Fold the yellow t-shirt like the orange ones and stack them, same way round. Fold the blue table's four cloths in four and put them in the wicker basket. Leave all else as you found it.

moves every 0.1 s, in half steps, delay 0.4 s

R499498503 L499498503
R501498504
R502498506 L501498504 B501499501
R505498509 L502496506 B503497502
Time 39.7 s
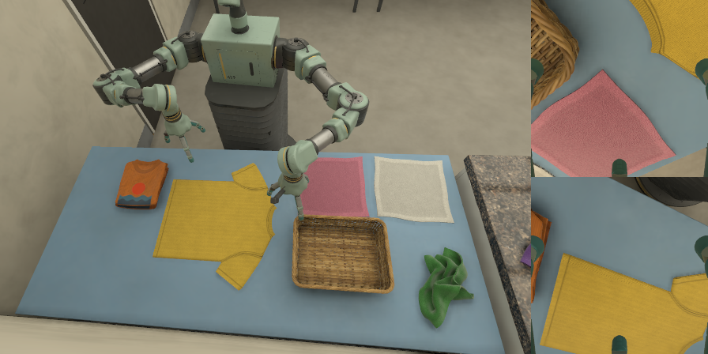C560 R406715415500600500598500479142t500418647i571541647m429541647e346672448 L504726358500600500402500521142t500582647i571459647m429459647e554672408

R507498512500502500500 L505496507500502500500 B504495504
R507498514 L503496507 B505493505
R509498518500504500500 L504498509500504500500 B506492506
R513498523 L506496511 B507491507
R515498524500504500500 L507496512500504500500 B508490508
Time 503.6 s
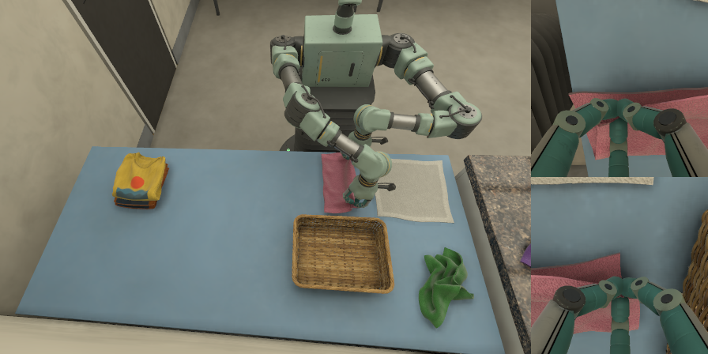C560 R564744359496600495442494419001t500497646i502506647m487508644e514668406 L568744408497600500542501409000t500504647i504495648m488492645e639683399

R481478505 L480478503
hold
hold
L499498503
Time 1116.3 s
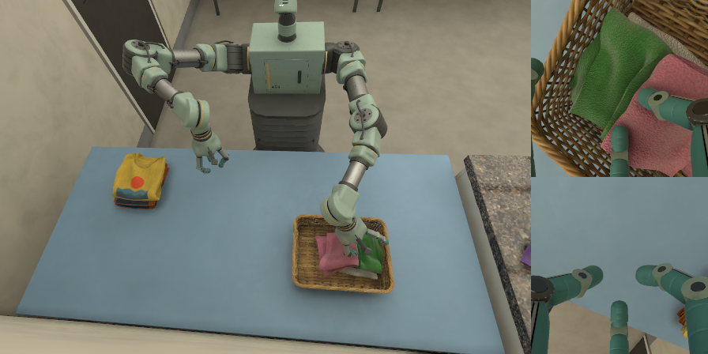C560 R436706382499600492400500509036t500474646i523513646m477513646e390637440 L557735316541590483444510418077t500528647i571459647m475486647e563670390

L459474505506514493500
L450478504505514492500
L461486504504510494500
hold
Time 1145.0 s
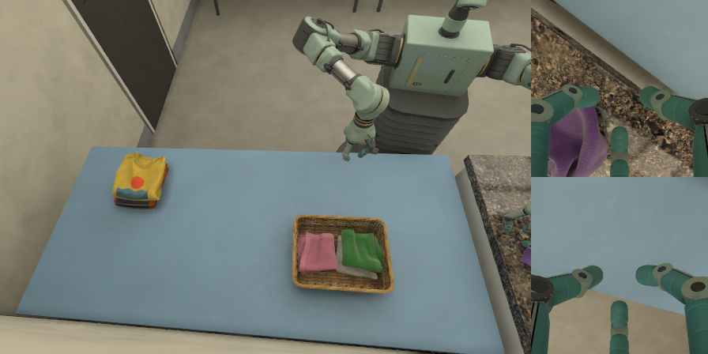C560 R558706387498600492404500527036t500474646i523513646m477513646e523637452 L668711313496599484413504549044t500530647i526485647m474485646e717651376

L541522467504474500500
L542526469504472500500
L543528471504472500500
L540534476504472500500
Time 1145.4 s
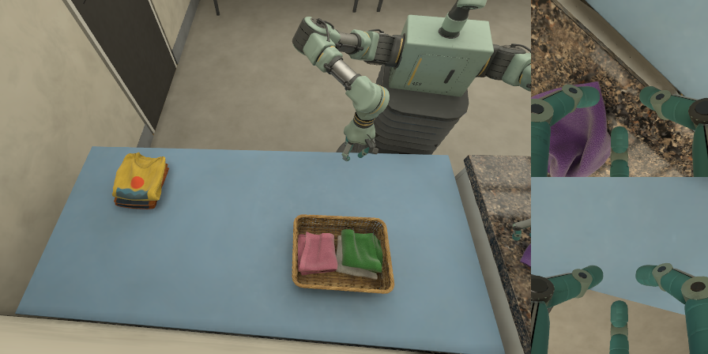C560 R558706387498600492404500527036t500474646i523513646m477513646e523637452 L674713307497599486408503539044t500530647i526485647m474485646e715654375

L537534480503474501500
L534538483503476503500
L530536484503478503500
L526534488503482501500
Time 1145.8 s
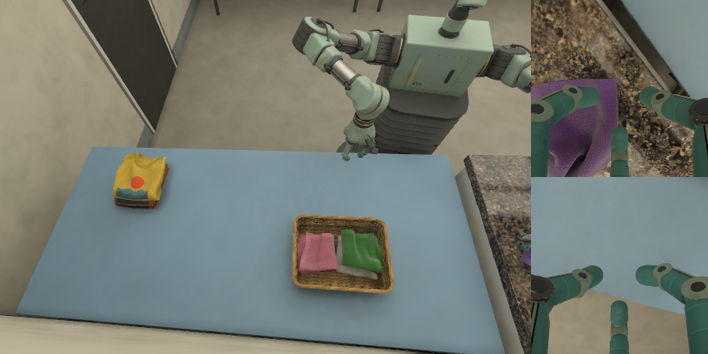C560 R558706387498600492404500527036t500474646i523513646m477513646e523637452 L679717303498599488403502526044t500530647i526485647m474485646e712658373

L519526493503484501500
L512518498
hold
L504502505
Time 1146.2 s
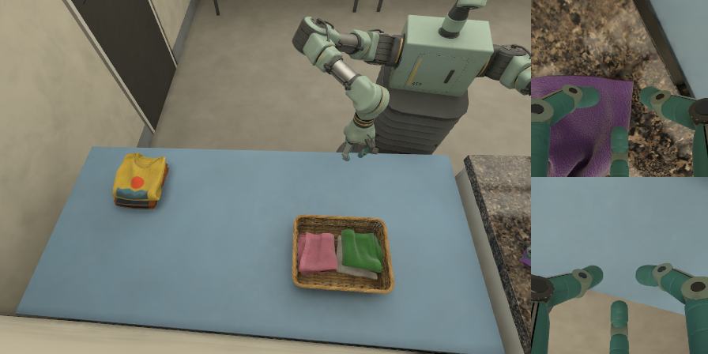C560 R558706387498600492404500527036t500474646i523513646m477513646e523637452 L685724299499600491401500511044t500530647i526485647m474485646e710663372

hold
hold
hold
hold
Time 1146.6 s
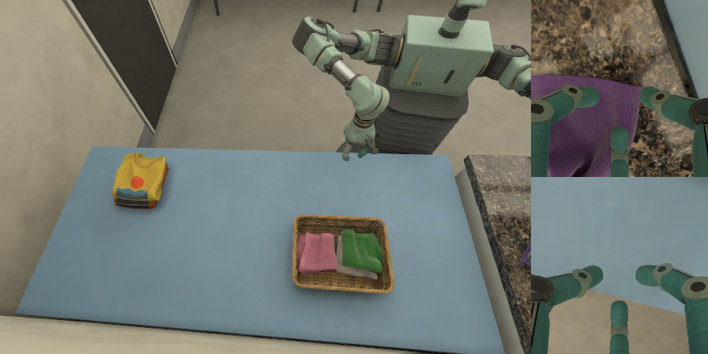C560 R558706387498600492404500527036t500474646i523513646m477513646e523637452 L687727297499600492400499505044t500530647i526485647m474485646e708667371

hold
L498496505
hold
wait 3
L501504504500502500500
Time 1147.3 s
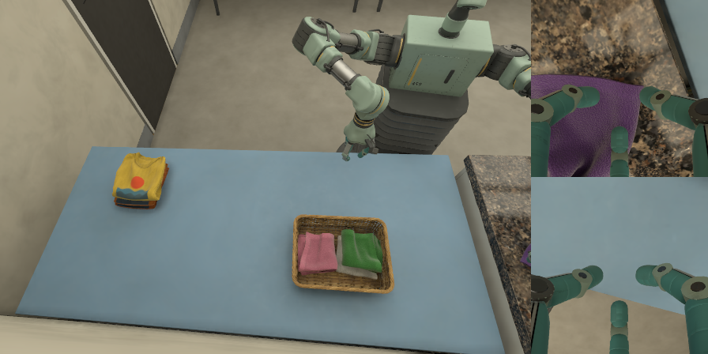C560 R558706387498600492404500527036t500474646i523513646m477513646e523637452 L687727297499600491400499505044t500530647i526485647m474485646e708667371

L503510503502506499500
L504520500502508499500
L506524498504512499500
L506528498504512499500
L506528498503514497500
L504524499501512497500
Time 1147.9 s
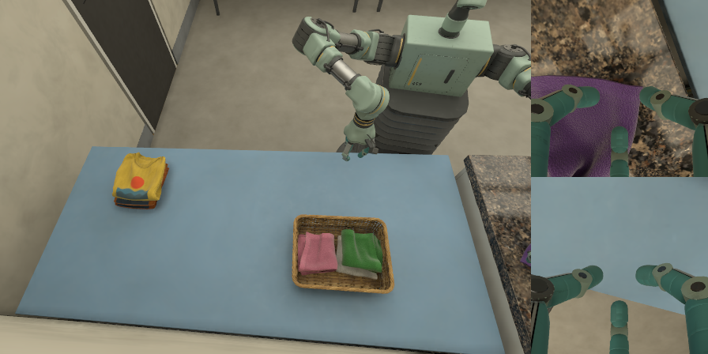C560 R558706387498600492404500527036t500474646i523513646m477513646e523637452 L687728297499600492400499506044t500530647i526485647m474485646e708667371

L503520503501510497500e421552495
L502512506e432544500
Le447534501
hold
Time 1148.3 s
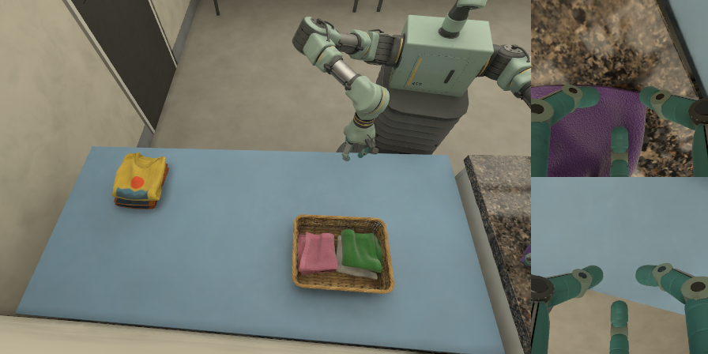C560 R558706387498600492404500527036t500474646i523513646m477513646e523637452 L688732296499600494401500513044t500530647i526485647m474485646e702672370

hold
hold
hold
hold
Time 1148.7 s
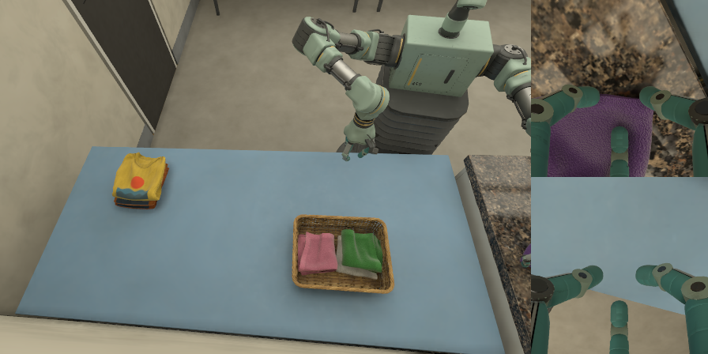C560 R558706387498600492404500527036t500474646i523513646m477513646e523637452 L688735295500600495402501517044t500530647i526485647m474485646e692678369

hold
L502500510
L502504510
L502506510
L500508511
L502508510
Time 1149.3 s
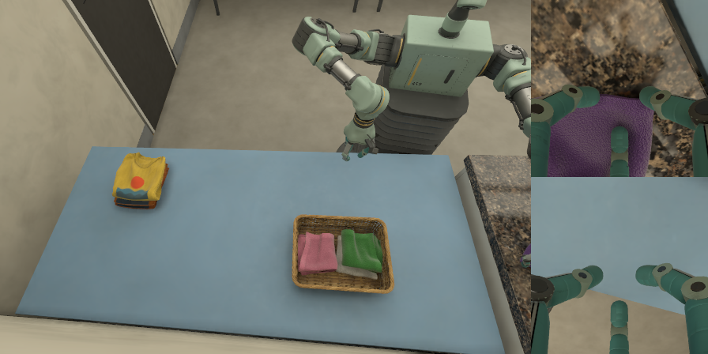C560 R558706387498600492404500527036t500474646i523513646m477513646e523637452 L688735295500600495401501517044t500530647i526485647m474485646e691679369

L502508510
L501508508
hold
hold
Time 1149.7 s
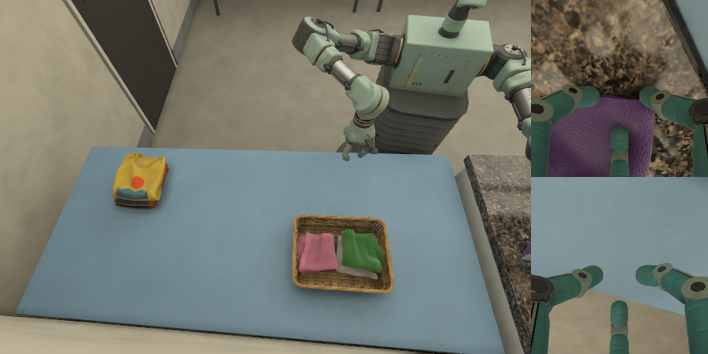C560 R558706387498600492404500527036t500474646i523513646m477513646e523637452 L688736295500600495401501517044t500530647i526485647m474485646e690680369

L500504506m497499502
hold
hold
Lm496499502
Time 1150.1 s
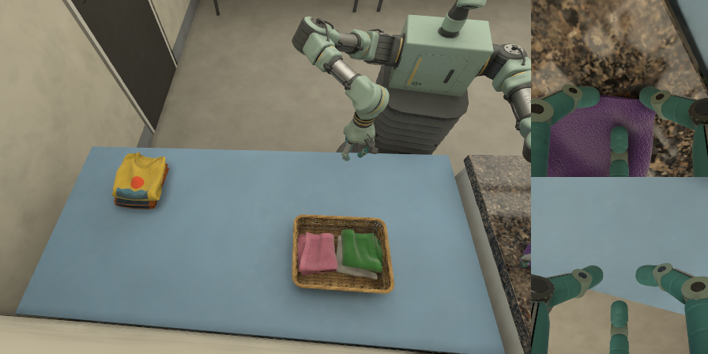C560 R557706387498600492404500527036t500474646i523513646m477513646e523637452 L688736295500600495401501517043t500530647i526485647m476486645e689681369

hold
Lm496499503
hold
Lm495498503
hold
Lt500495500i496503500m503503501
Lm504503500
Lt500495500m504503500
L500504506t500495500i496502500m504503500
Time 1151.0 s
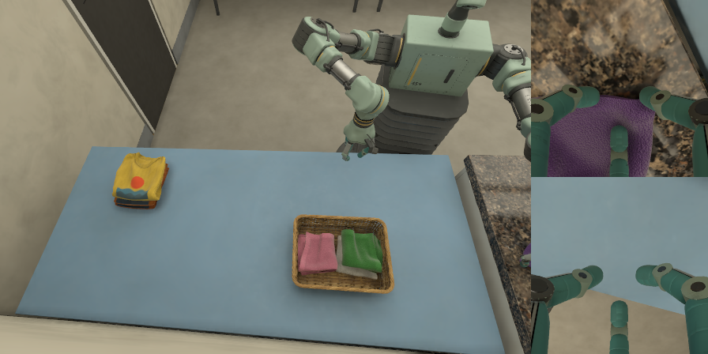C560 R557706387498600492404500527036t500474646i523513646m477513646e523637452 L688736295500600495401501517043t500530647i526485647m476485647e690680369

Lt500495500i496502500m504502500
Lt500495500i496502500m503502501
Lt500495500i495502500m503502501
L500504506t500495500i495502500m503502501
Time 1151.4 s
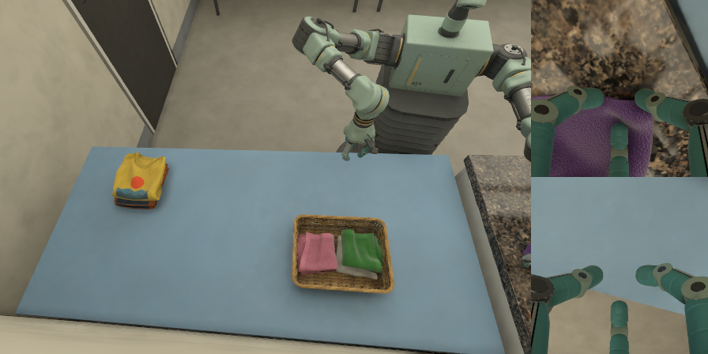C560 R558706387498600492404500527036t500474646i523513646m477513646e523637452 L688736295500600495401501517034t500525647i522488647m479488646e690680369

Lt500495500i495503500m503502501
Lt500495500i495503500m504502501
Lt500495500i495503500m503502501
Lt500494500i495503500m504502501
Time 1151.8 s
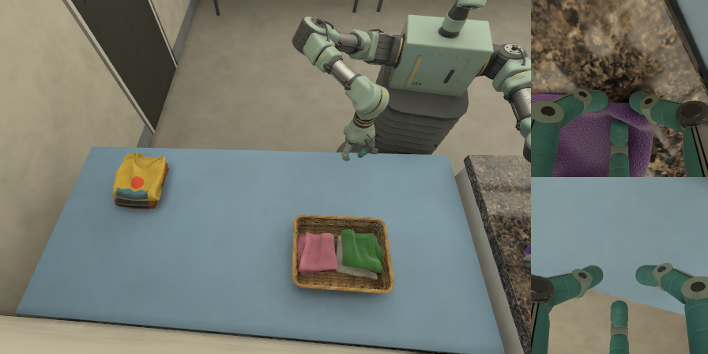C560 R557706387498600492404500527036t500474646i523513646m477513646e523637452 L688736295500600495401501517023t500519647i518490647m484490646e689681369

L500504506t500494499i495503499m500501500
Lt500493499i494503499m499500500
L500504506i494503499
Lt500498499i494503499
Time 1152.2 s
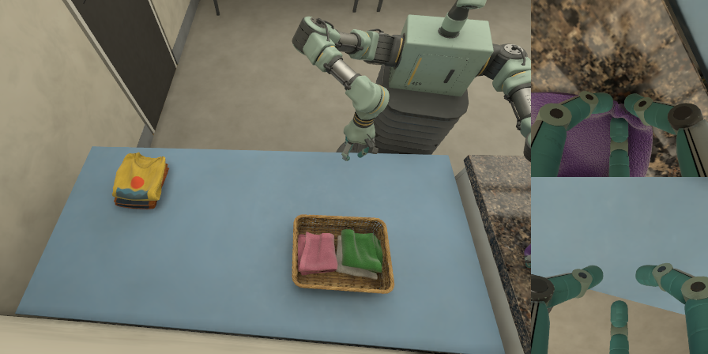C560 R557706387498600492404500527036t500474646i523513646m477513646e523637452 L688736295500600494401501517013t500514647i513492647m487492647e689681369

Li494504499
Lt500490495i490506494m508506496
Lt500478488i477514482m522514485
Lt500468478i466520466m534520471
Lt500467476i464522463m535521468
L501504508
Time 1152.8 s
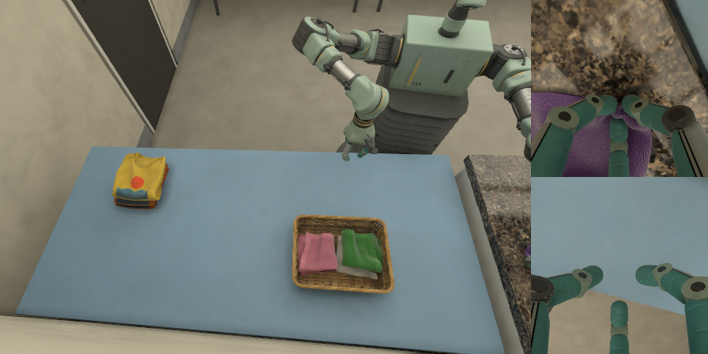C560 R557706387498600492404500527036t500474646i523513646m477513646e523637452 L688736295500600494401501517009t500512648i509495648m487491647e690680369

hold
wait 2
L501504508
hold
L501506508
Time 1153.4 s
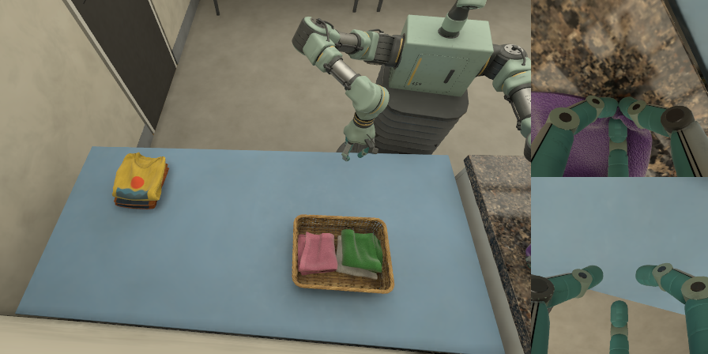C560 R557706387498600492404500527036t500474646i523513646m477513646e523637452 L688736295500600494401501517004t500508646i507494647m489492645e690681369

hold
hold
L501504508
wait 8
L505492507498500501500e549472499
L504484511496502501500
L504472518493502503500
L505458526491502504500
L503444531489500504500
L502436533490500502500
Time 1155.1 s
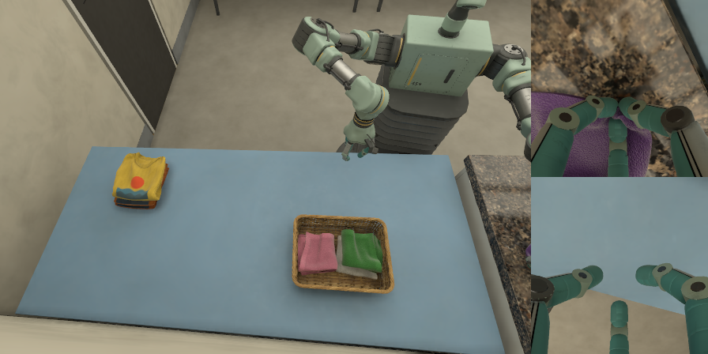C560 R557706387498600492404500527036t500474646i523513646m477513646e523637452 L688736295500600494401501517004t500508646i507494647m489492645e691680369

L500436534490500502500
L499438532492502501500
L501446532494502502500
L502454529494502502500
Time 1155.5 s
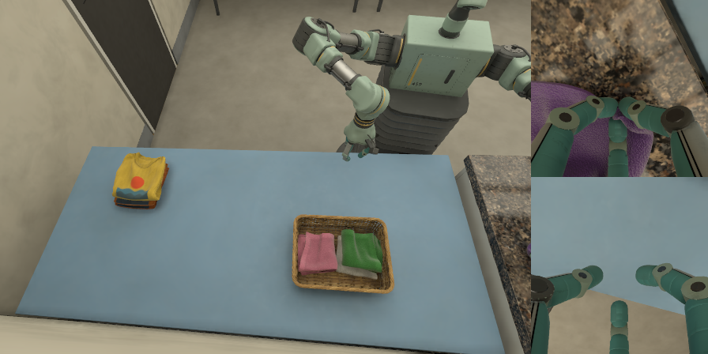C560 R558706387497600492404500527036t500474646i523513646m477513646e523637452 L689731297499599490402501517004t500508646i507494647m490492645e711668371

L502466523496500501500
hold
hold
hold
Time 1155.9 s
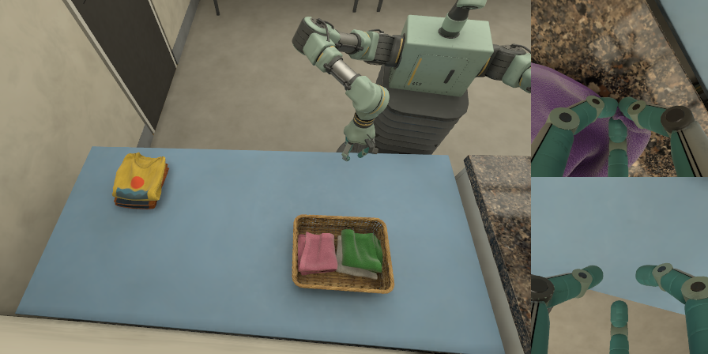C560 R558706387498600492404500527036t500474646i523513646m477513646e523637452 L689722301498599485402501518004t500508646i507494647m490492645e720659375

hold
hold
L500494504
L498482511498498501500
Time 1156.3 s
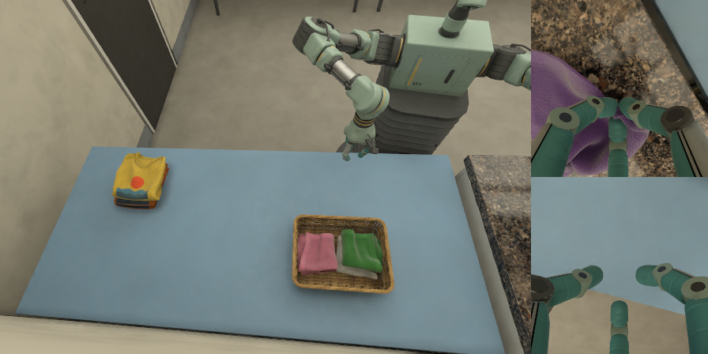C560 R558706387497600492404500527036t500474646i523513646m477513646e523637452 L689718304498599483402501518004t500508646i507494647m490492645e724656376

L496466517494494500500
L495450526492490501500
L490436531490488502500
L488426537489486504500
L484418542487484505500
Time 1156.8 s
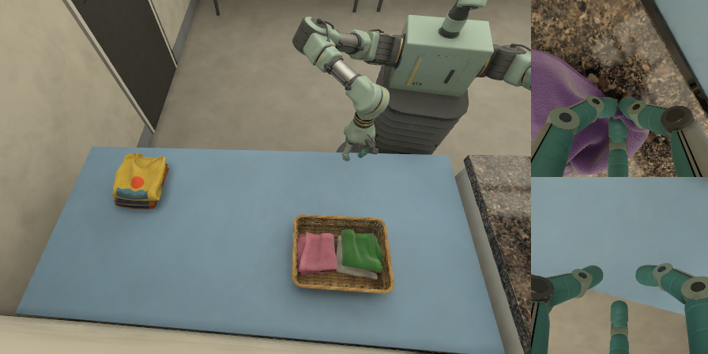C560 R558706387497600492404500527036t500474646i523513646m477513646e523637452 L689717304498599483402501518004t500508646i507494647m490492645e724656377

L482414548485484506500
L479410553485482506500
L474406557486480507500
L470402563486478507500
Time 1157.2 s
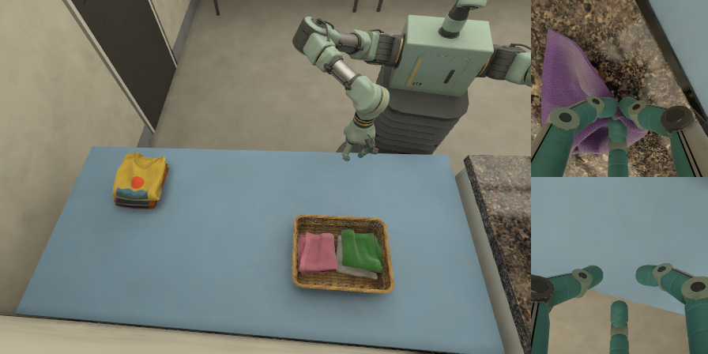C560 R558706387498600492404500527036t500474646i523513646m477513646e523637452 L688709308498598478401501512004t500508646i507494647m490492645e728651380

L466400568485476510500
L463400572485476510500
L458404576485476510500
L454408577485478510500
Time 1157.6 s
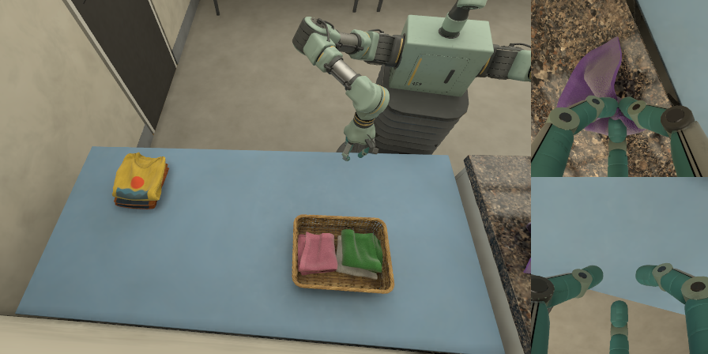C560 R558706387498600492404500527036t500474646i523513646m477513646e523637452 L685695315497595470400498502004t500508646i507494647m490492645e734643386

L450414578485478510500m532522470
L448424577485476512500e484450532
L443434575486476514500
L439442572487474516500
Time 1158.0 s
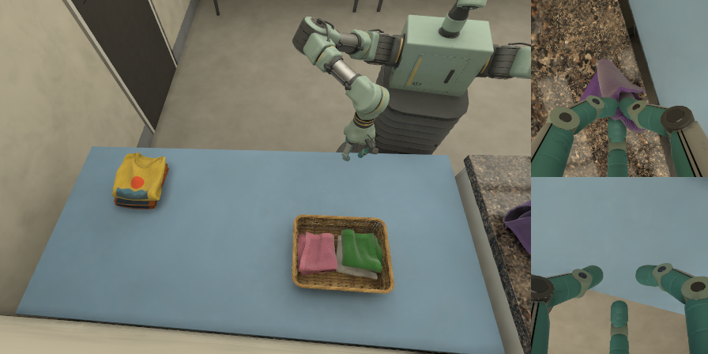C560 R558706387498600492404500527036t500474646i523513646m477513646e523637452 L679680325497592462401492490004t500508646i507494647m490492645e736635392

L436450569489476515500
L437456564491476516500
L436464558492478514500
L441470554492480514500
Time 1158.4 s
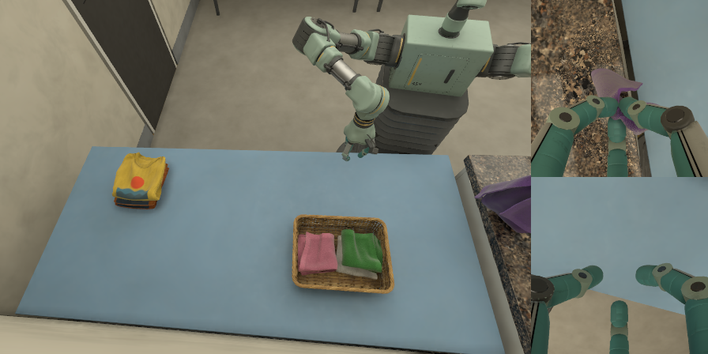C560 R558706387498600492404500527036t500474646i523513646m477513646e523637452 L671667337496588454404484478004t500508646i507495647m491492644e735627397

L447476546493482511500m532522470
L455480540493486509500
L469488526
hold
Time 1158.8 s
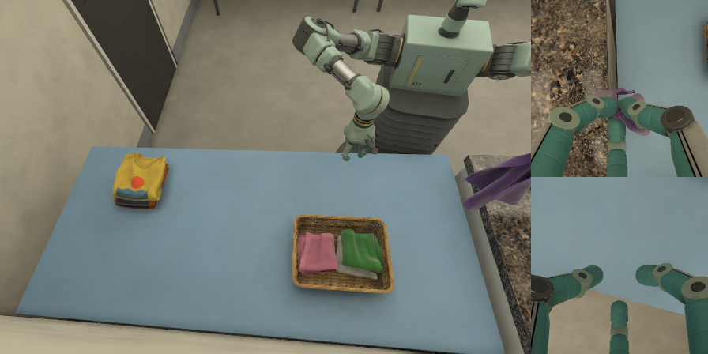C560 R558706387498600492404500527036t500474646i523513646m477513646e523637452 L661660347495585448409475467004t500508646i507495647m491491644e730621400

L496496506501498502500
hold
hold
hold
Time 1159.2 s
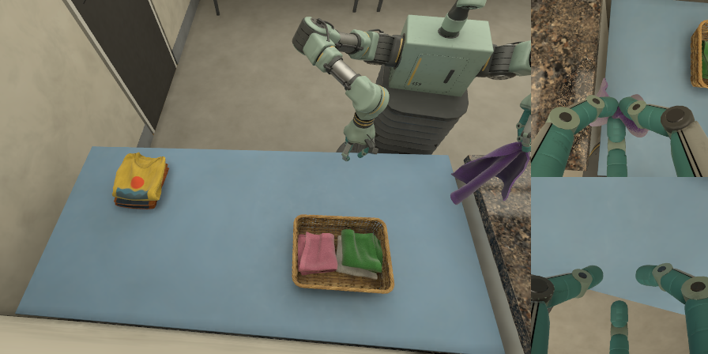C560 R557706387498600492404500527036t500474646i523513646m477513646e523637452 L653657354496583444414469460004t500508646i507495647m491491644e724617401

hold
hold
L504498500
hold
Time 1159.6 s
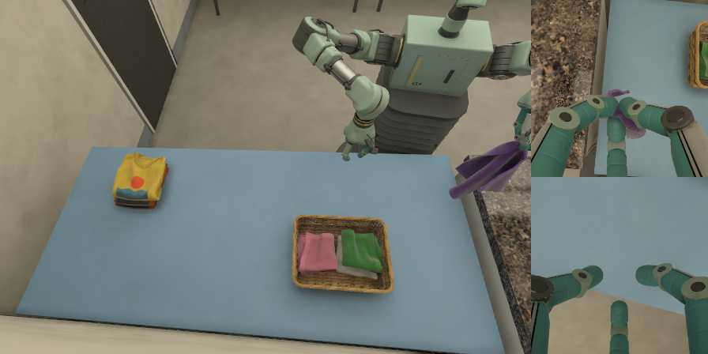C560 R558706387498600492404500527036t500474646i523513646m477513646e523637452 L652657354496583445414469460004t500508646i507495647m491491644e723617401

hold
L503498501498500501500
hold
hold
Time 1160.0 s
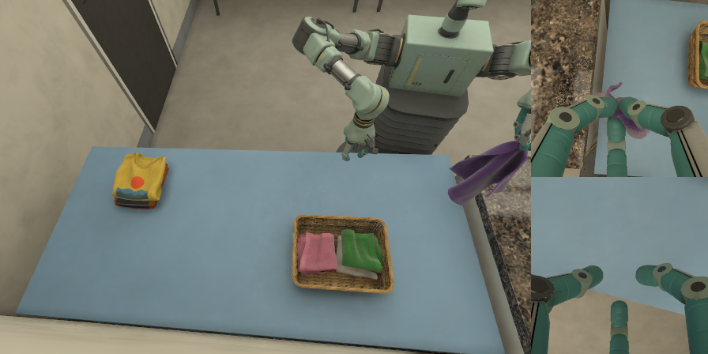C560 R557706387498600492404500527036t500474646i523513646m477513646e523637452 L652657354496583445414469460004t500508646i507495647m491491644e723617401

hold
hold
hold
hold
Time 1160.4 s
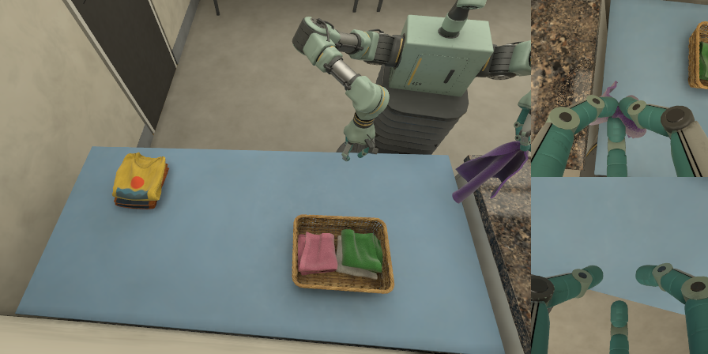C560 R558706387498600492404500527036t500474646i523513646m477513646e523637452 L652657354495583444414468460004t500508646i507495647m491491644e723617401

hold
hold
hold
hold
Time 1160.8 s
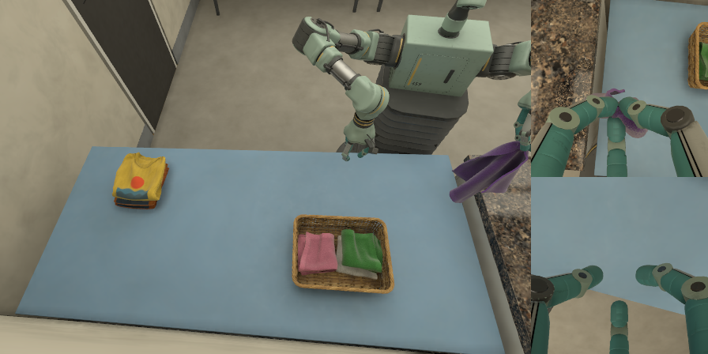C560 R557706387498600492404500527036t500474646i523513646m477513646e523637452 L652657354495583444414468460004t500508646i507495647m491491644e723617401

hold
hold
hold
hold
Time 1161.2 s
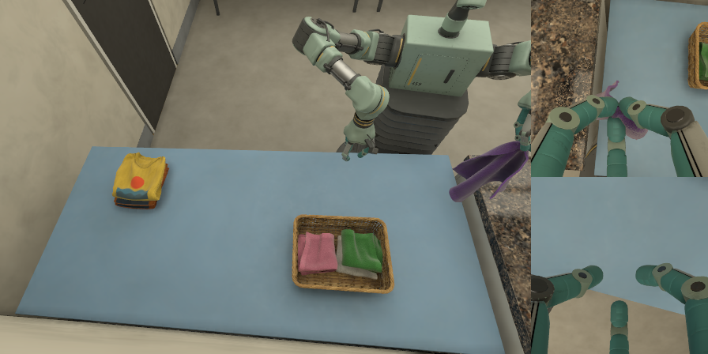C560 R558706387498600492404500527036t500474646i523513646m477513646e523637452 L652657354495583444414468460004t500508646i507495647m491491644e724617401

hold
hold
hold
hold
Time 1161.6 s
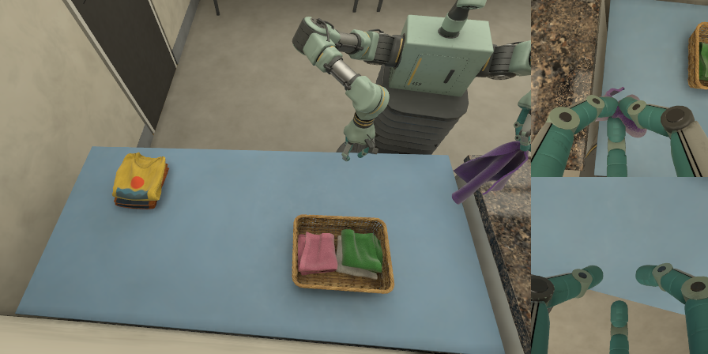C560 R558706387498600492404500527036t500474646i523513646m477513646e523637452 L652657354495583444414468460004t500508646i507495647m491491644e724617401

hold
hold
hold
hold
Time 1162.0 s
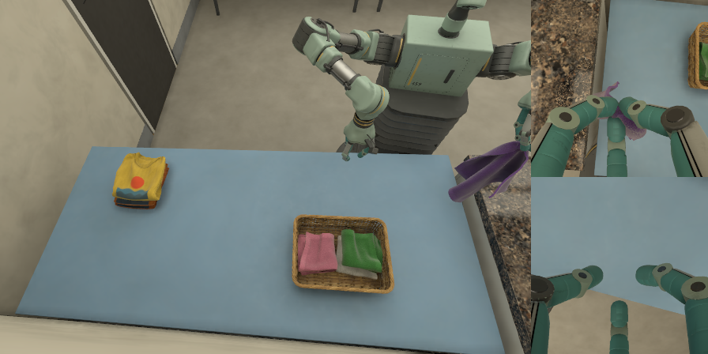C560 R558706387498600492404500527036t500474646i523513646m477513646e523637452 L652657354495583444414468460004t500508646i507495647m491491644e724617401

hold
hold
hold
hold
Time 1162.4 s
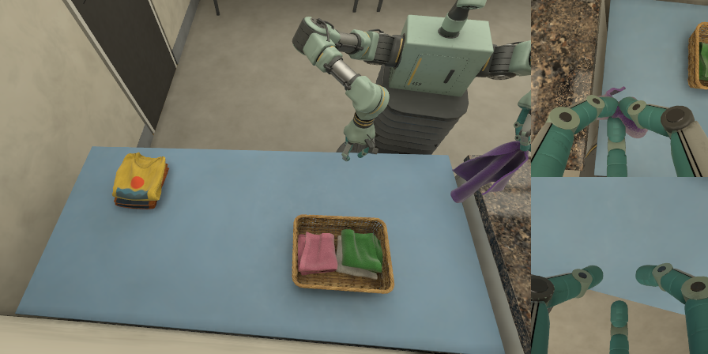C560 R558706387498600492404500527036t500474646i523513646m477513646e523637452 L652657354495583444414468460004t500508646i507495647m491491644e723617401

hold
hold
hold
hold
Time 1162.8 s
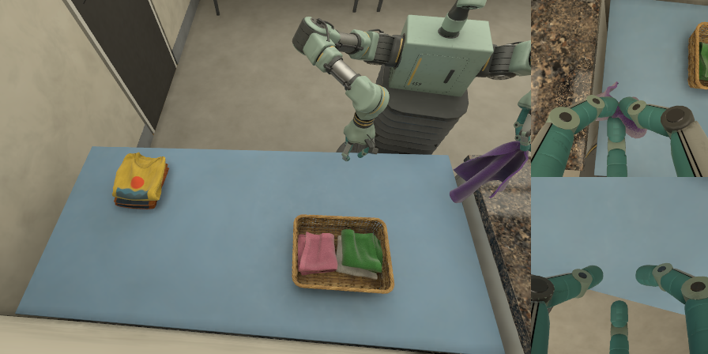C560 R558706387498600492404500527036t500474646i523513646m477513646e523637452 L652657354495583444414468460004t500508646i507495647m491491644e723617401

hold
hold
hold
hold
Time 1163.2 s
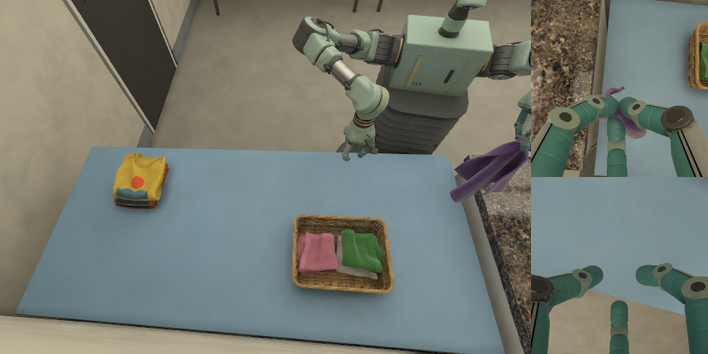C560 R558706387498600492404500527036t500474646i523513646m477513646e523637452 L652657354495583444414468460004t500508646i507495647m491491644e723617401

B500499500
B500495501
B500489501
B500483502
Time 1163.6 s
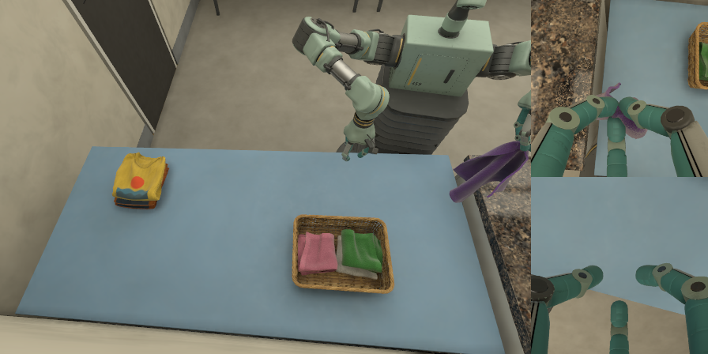C560 R558706387498600492404500527036t500474646i523513646m477513646e523637452 L652657354495583444414468460004t500508646i507495647m491491644e723617401

B500477503
B499470504
B499464505
B499459505
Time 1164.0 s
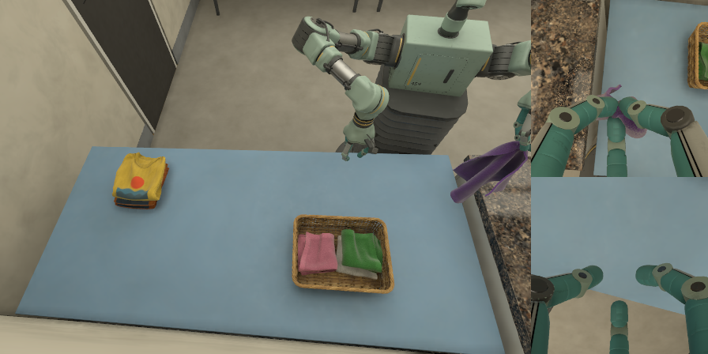C560 R557706387497600492404499527036t500474646i523513646m477513646e522637452 L652657354495583444414468460004t500508646i507495647m491491644e722617402

B500455506
B499450506
B499445507
B499441508
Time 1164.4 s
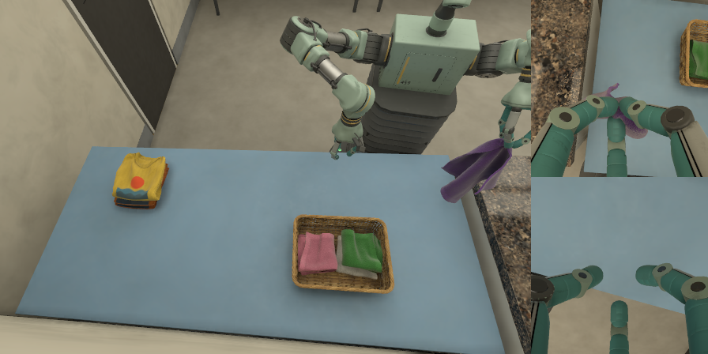C560 R547706390497600492403500526036t500474646i523513646m477513646e511637454 L642657357496583444415468459004t500508646i507495647m491491644e712617406

B500437508
B500434508
B499430509
B499428510
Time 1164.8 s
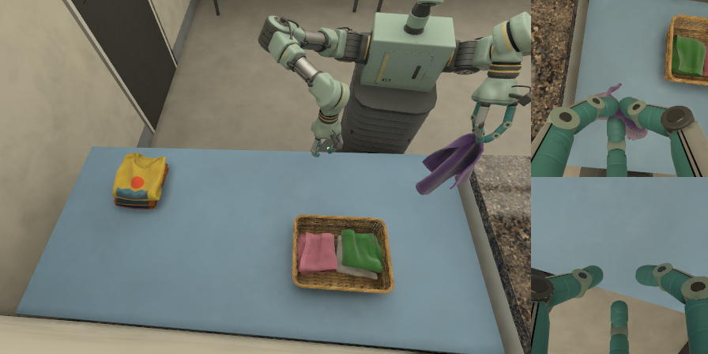C560 R530706393498600492403500524036t500474646i523513646m477513646e493637457 L626657363497583444415468457004t500508646i507495647m491491644e695617413

B499426510
B500425509
B499423510
B499422510
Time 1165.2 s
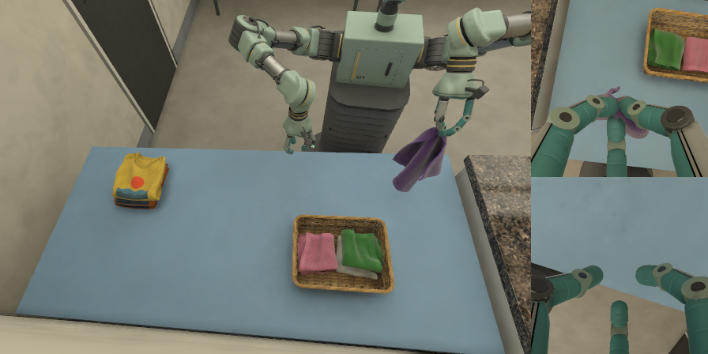C560 R507706398498600492402500522036t500474646i523513646m477513646e469637461 L603657370498583444416468455004t500508646i507495647m491491644e672617421

B499422510
B500423510
B500424510
B499425510
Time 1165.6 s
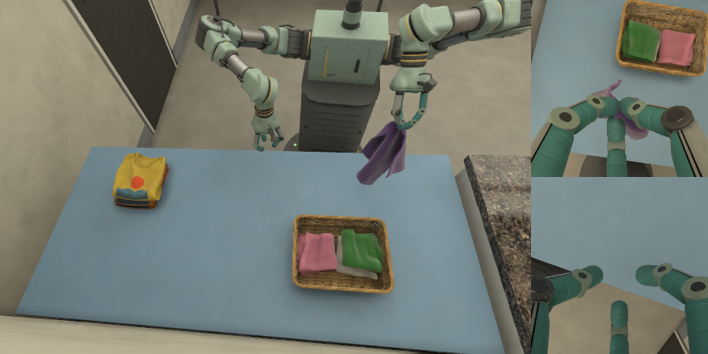C560 R480706402498600492402500520036t500474646i523513646m477513646e441637464 L577657377500583444418468453004t500508646i507495647m491491644e644617430

B499427509
B499430509
B499432508
B499435508
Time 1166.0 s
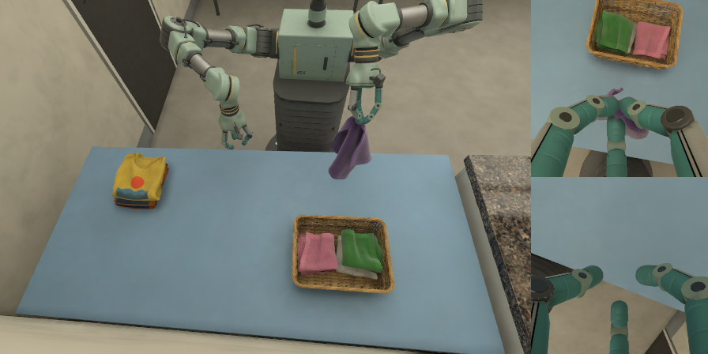C560 R453706406499600492401500517036t500474646i523513646m477513646e412637467 L550657384501583444419468451004t500508646i507495647m491491644e616617438

B500439508
B500443508
B499447507
B499452506
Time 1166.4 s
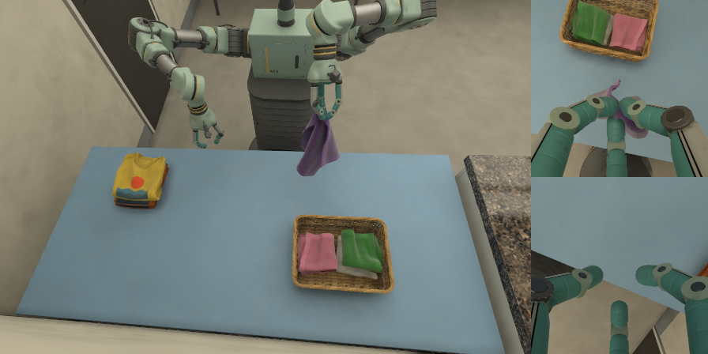C560 R427706409499600492401500514036t500474646i523513646m477513646e385637469 L526657389503583444420468449004t500508646i507495647m491491644e590617445

B499457505
B500463505
B500468504
B500474504
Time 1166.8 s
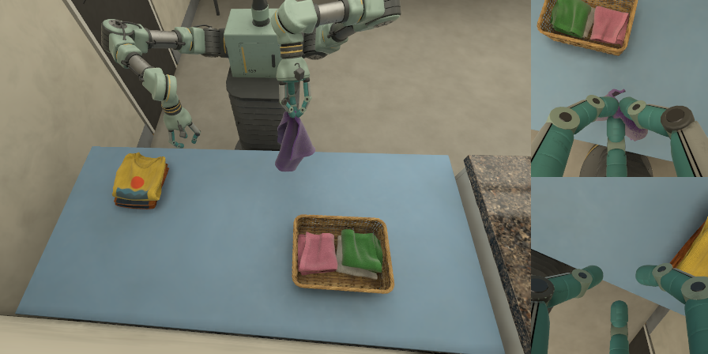C560 R406706411499600492401500512036t500474646i523513646m477513646e363637470 L505657393504583444421468447004t500508646i507495647m491491644e569617451

B499479503
B499486502
B500492501
hold
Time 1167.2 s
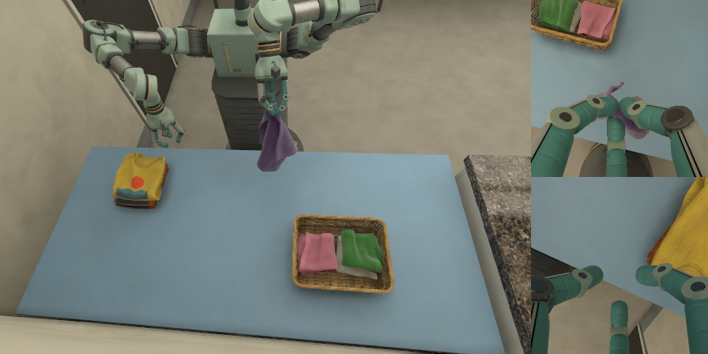C560 R392706412499600492401500511036t500474646i523513646m477513646e348637470 L491657395505583444422468446004t500508646i507495647m491491644e554617454

hold
hold
hold
hold
